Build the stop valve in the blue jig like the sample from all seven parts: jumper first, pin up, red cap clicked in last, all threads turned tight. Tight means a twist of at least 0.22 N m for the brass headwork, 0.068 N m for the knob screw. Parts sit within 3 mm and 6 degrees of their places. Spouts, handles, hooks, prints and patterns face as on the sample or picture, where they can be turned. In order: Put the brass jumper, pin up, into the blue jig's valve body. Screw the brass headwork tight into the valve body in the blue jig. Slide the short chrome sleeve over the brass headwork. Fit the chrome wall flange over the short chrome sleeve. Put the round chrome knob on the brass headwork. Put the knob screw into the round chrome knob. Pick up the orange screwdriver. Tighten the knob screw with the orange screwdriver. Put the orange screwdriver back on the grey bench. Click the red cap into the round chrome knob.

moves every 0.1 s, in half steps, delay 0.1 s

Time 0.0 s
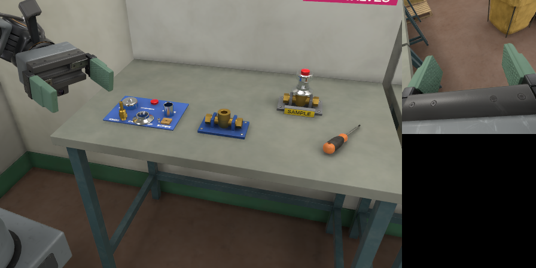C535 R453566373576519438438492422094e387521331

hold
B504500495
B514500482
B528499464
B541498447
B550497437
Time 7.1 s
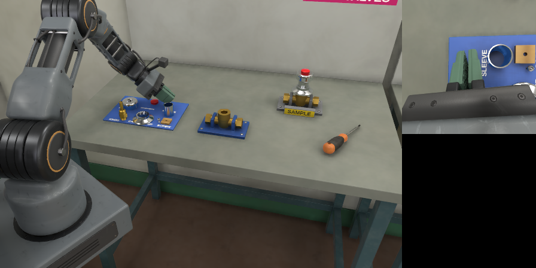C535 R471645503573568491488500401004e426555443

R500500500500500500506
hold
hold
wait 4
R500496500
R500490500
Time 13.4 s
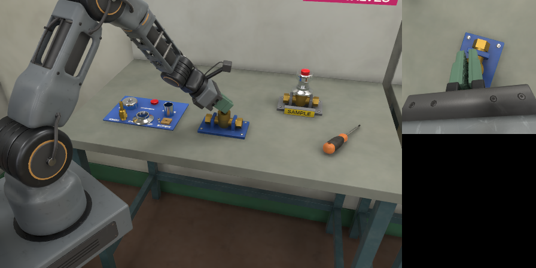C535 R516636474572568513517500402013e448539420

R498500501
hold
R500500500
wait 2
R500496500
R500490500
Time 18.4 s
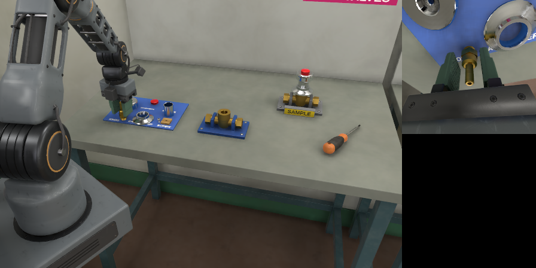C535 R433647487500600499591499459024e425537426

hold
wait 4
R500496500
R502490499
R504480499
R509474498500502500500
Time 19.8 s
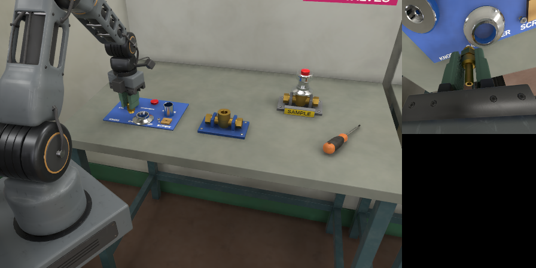C535 R445639485500600499586500450020e431534421

R608482481500524500500
R610482480500524500500
R610484480500524500500
R610482480500526497500
R610482480500526497500
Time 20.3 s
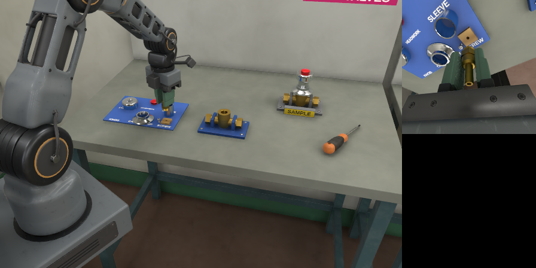C535 R474634480498600499573501431020e442535418

R608482481499524498500
R607484482500524500500
R598484484500522500500
R586486485500520497500
R563490490500514497500
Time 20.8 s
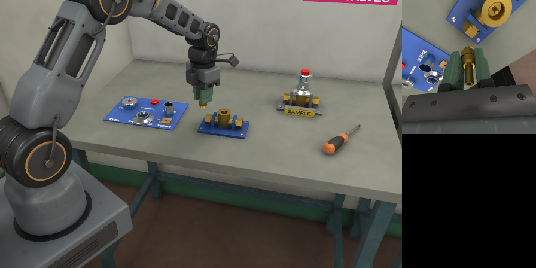C535 R502630475499600499556500417020e454541418

R538492494500508500500
R516496498500504500500
R504498499
R500500500
hold
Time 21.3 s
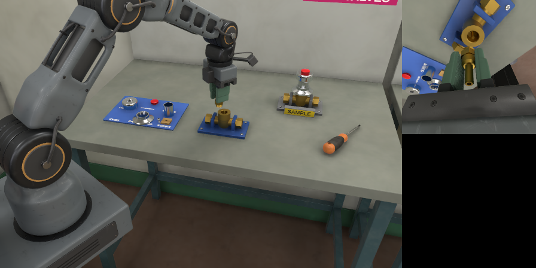C535 R509629474499600500551500414020e457542418

hold
R504502499
R509506498
R515512496
R518516497
R514514499
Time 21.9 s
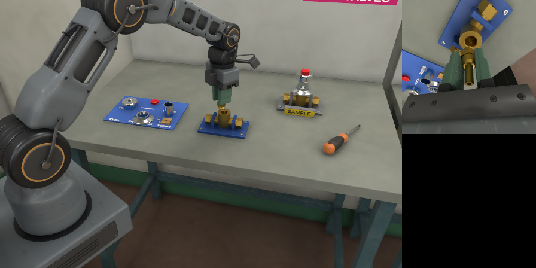C535 R512631474499600500551500414020e459544418

R507508500
R503502500
hold
R500500500
hold
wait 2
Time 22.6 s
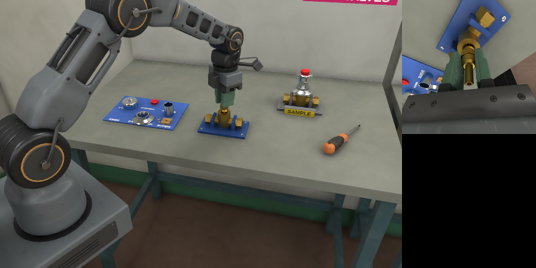C535 R513632474499600500551500414020e460545419

R497502500
hold
R500504500
R500504500
R500506500
R500506500
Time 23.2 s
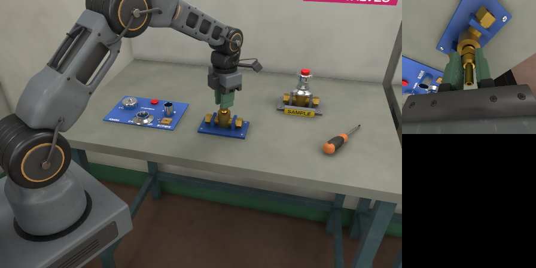C535 R513634474499600500551500414020e460545419

R500508500
R500508500
R500506500
R500498500
hold
hold
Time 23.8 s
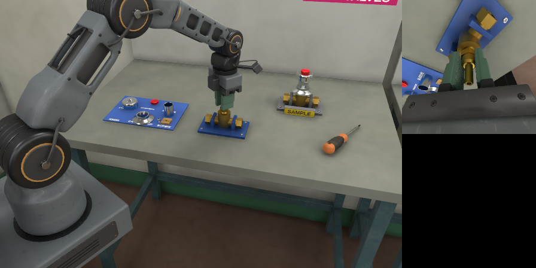C535 R513635474499600500551500414020e460546419

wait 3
R499500498
R499500498500508500500
R499500498500542500500
R499500498500582500500
R499500498500602500500
R499500498500606500500
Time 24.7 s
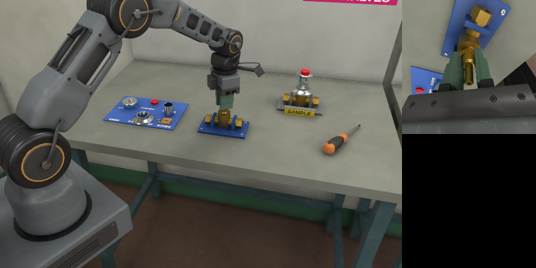C535 R513635474500600500514500401020e460546419

R499500498500606500500
R499500498500604500500
R499500498500604500500
R499500498500606500500
R499500498500606500500
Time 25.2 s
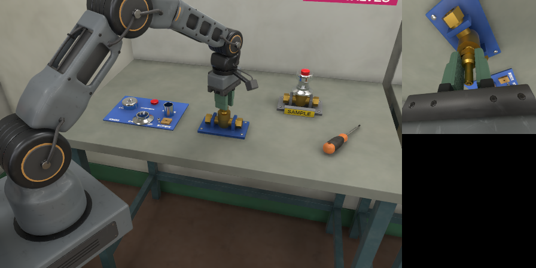C535 R513635474500600499420499440020e460546419

R499500498500606500500
R499500498500606500500
R499500498500606500500
R499500498500604500500
R499500498500604500500
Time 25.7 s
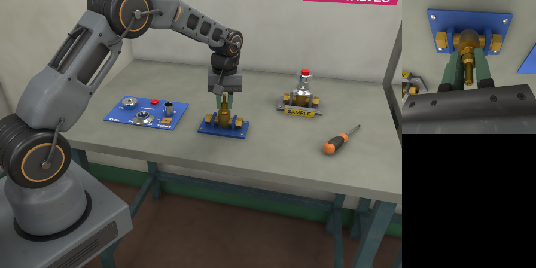C535 R513635474499600499403500522020e460546419

R499500498500606500500
R499500498500606500500
R499500498500606500500
R499500498500600500500
R499500498500576500500
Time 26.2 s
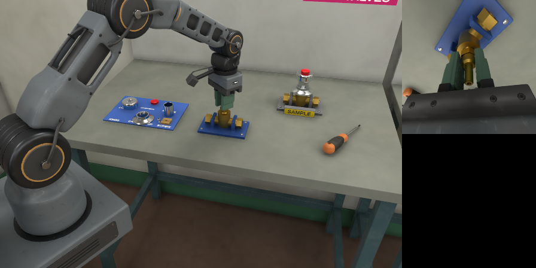C535 R513635474499600499463500593020e460546419

R499500498500552500500
R499500498500538500500
R499500498500536500500
R499500498500536500500
R499500498500540500500
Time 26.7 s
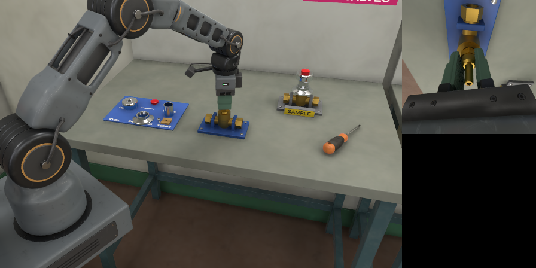C535 R513635474499600499507501600020e460546419

R499500498500562500500
R499500498500588500500
R499500498500602500500
R499500498500606500500
R499500498500606500500
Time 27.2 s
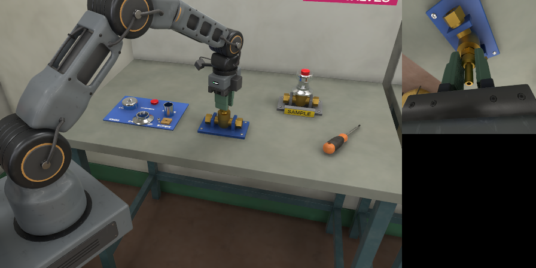C535 R513635474499600499570501571020e460546419

R499500498500606500500
R499500498500606500500
R500500500500606500500
R500500500500606500500
R500500500500598500500
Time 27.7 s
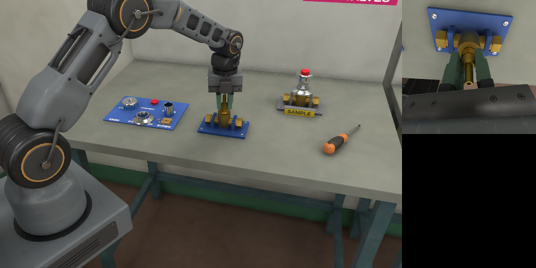C535 R513635474499600500598501482020e460546419

R499500498500562500500
hold
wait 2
R499500498500500500510
R500500500500500500509
hold
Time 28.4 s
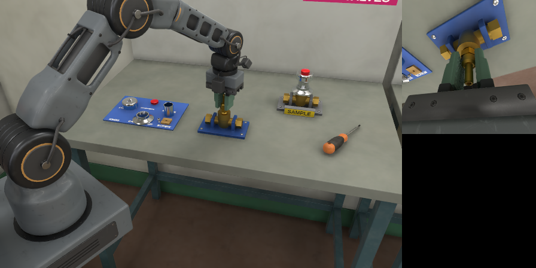C535 R513635474499600500585500447020e460546419

hold
hold
hold
R499500498500476500500
R499500498500436500500
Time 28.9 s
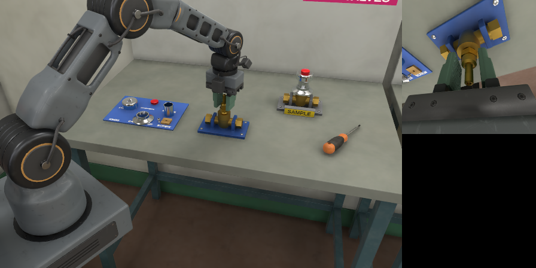C535 R513635474499600500586500449029e460546419

R500500500500406500500
R500500500500396500500
R500500500500394500500
R500500500500394500500
R500500500500394500500
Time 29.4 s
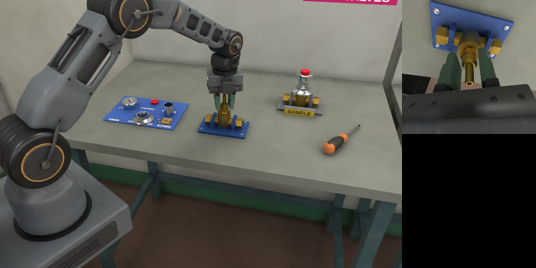C535 R513635474499600500594501533029e460546419

R500500500500394500500
R500500500500394500500
R500500500500394500500
R500500500500396500500
R499500498500396500500
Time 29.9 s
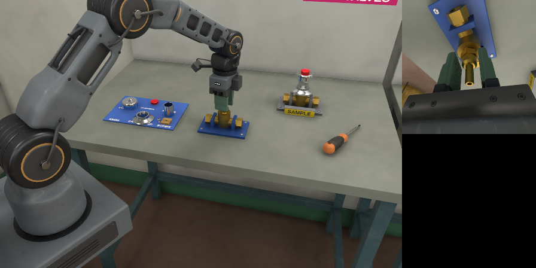C535 R513635474499600499526501597029e460546419

R499500498500394500500
R500500500500394500500
R500500500500394500500
R500500500500394500500
R502500499500394500500
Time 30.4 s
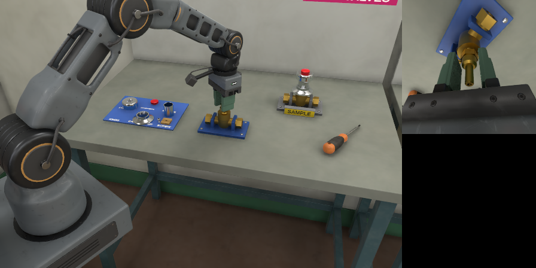C535 R513635474499600499435500576029e460546419

R502500499500394500500
R500500500500394500500
R500500500502396499500
R500500500502394499500
R500500500500394500500
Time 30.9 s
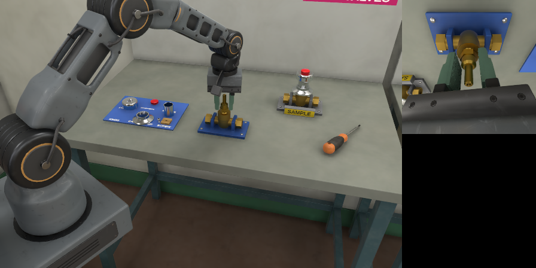C535 R513635473499600500401499489029e460546419

R501498502499394498500
R501500502499394498500
R500500500500396500500
R500500500500396500500
R500500500500394500500
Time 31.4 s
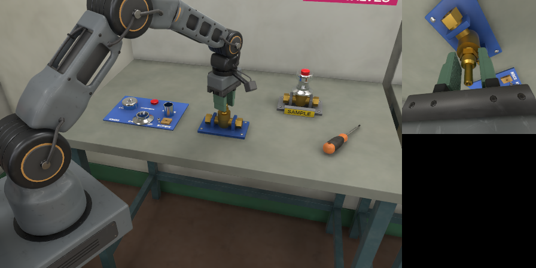C535 R513635474500600500462500408029e460546419

R500500500500394500500
R500500500500394500500
R500500500500394500500
R500500500500418500500
R500500500500460500500
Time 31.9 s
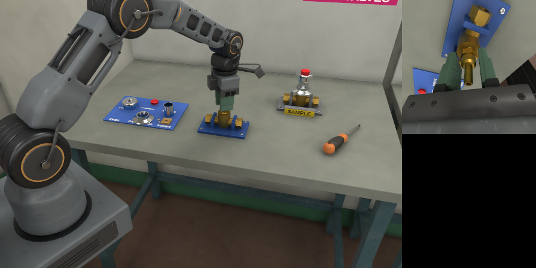C535 R513635474499600500545500411029e460546419

hold
hold
R500500500500500500471
hold
hold
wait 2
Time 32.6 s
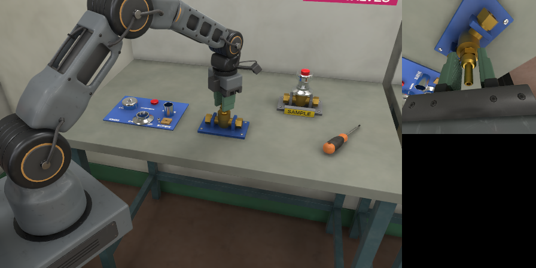C535 R513635474499600500554500416020e460546419

hold
R500500500500508500500
R500500500500544500500
R500500500500582500500
R502500499500600500500
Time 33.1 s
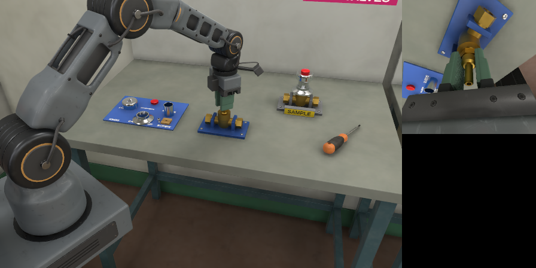C535 R513635474499600500526500403020e460546419

R502500499500604500500
R502500499500606500500
R500500497500606500500
R500500497500606500500
R500500497500606500500
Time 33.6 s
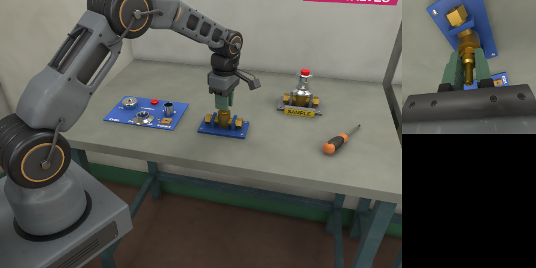C535 R513635474500600500435499424020e460546419

R500500497500606500500
R500500497500606500500
R499500498500606500500
R499500498500606500500
R498500497500606500500
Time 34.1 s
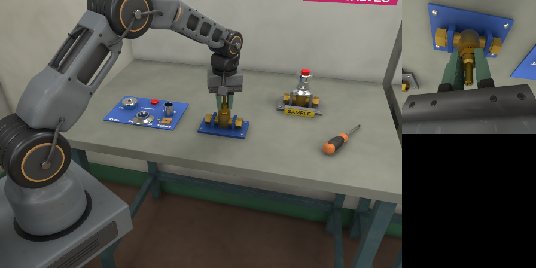C535 R513635474500600499401500511020e460546419

R498500497500606500500
R498500497500606500500
R498500497500606500500
R498500497500606500500
R498500497501604502500
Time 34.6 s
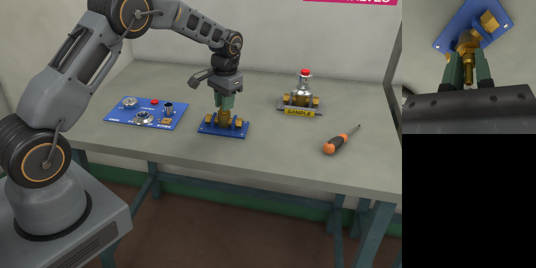C535 R513635474500600499453501588020e460546419

R499500498501604502500
R499500498500606500500
R499500498500606500500
R497500500501600502500
R497500500500578500500
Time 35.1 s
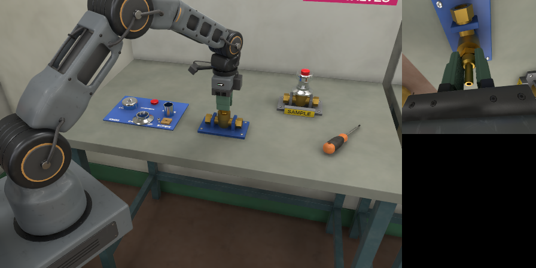C535 R513635474499600499545501589020e460546419

R497500500500552500500
R497500500500538500500
R497500500500534500500
R497500500500534500500
R497500500500540500500
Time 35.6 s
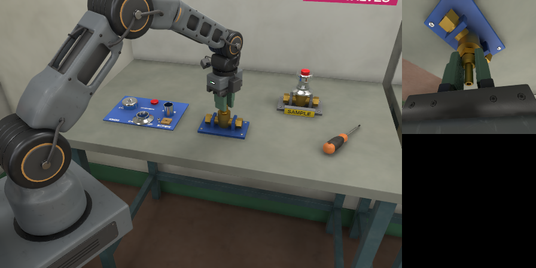C535 R513635474499600499576501565020e460546420

R497500500501564502500
R500500500500588500500
R500500500500602500500
R500500500500606500500
R500500500500606500500
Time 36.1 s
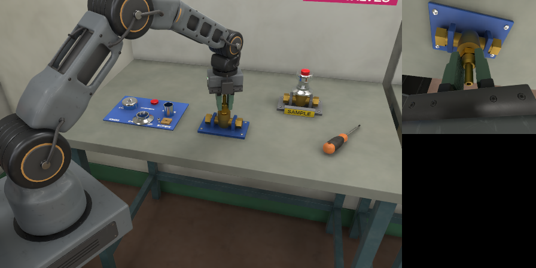C535 R513636474499600499600501492020e460546420

R500500500500598500500
R500500500500562500500
R500500500500524500500
hold
hold
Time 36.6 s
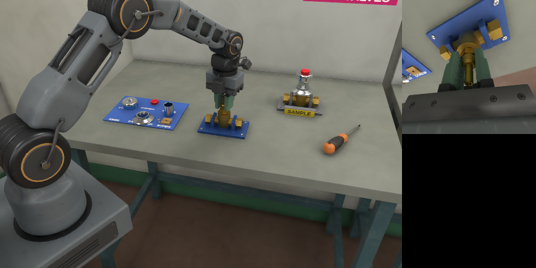C535 R513636474499600499585500447020e460546420

R500500500500500500510
R500500500500500500509
hold
hold
R500500500500492500500
R500500500500456500500
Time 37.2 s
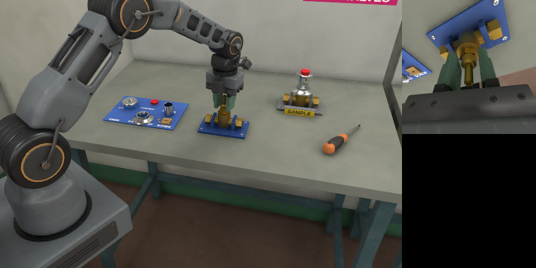C535 R513636474499600499585500448029e460546420

R500500500500418500500
R500500500500398500500
R500500500500394500500
R500500500500394500500
R498500501500396500500
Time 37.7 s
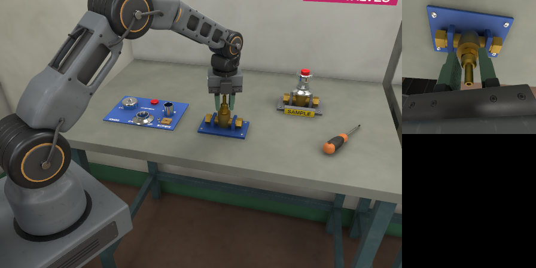C535 R513636474499600499597501524029e460546420

R497498500500396500500
R499498498500394500500
R502500499500394500500
R502502499500394500500
R500500500500394500500
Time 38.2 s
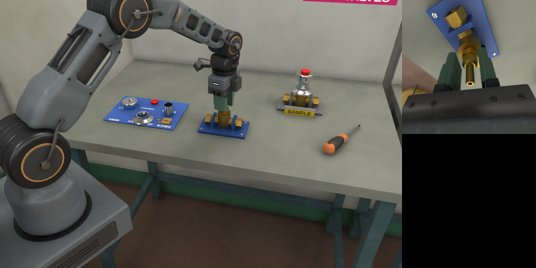C535 R513636474500600499526501597029e460546419

R500498500500394500500
R500500500500394500500
R500500500500394500500
R499500498500394500500
R500500500500394500500
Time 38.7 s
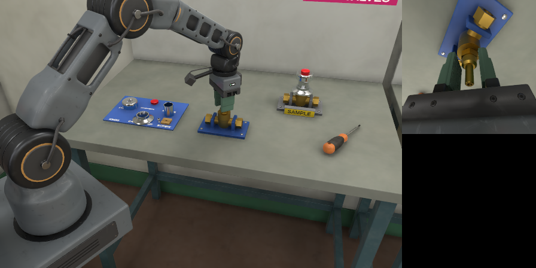C535 R513635474499600500434500576029e460546419

R502500499500394500500
R502500499499396498500
R500500500499396498500
R498500501500394500500
R500500500500394500500
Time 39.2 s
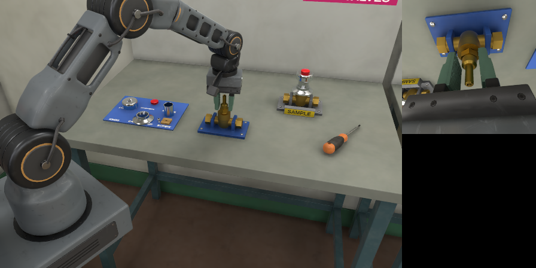C535 R513635474500600500400500498029e460546419

R502500499500394500500
R500500500500394500500
R501500502500394500500
R500500500500394500500
R500500500499394498500
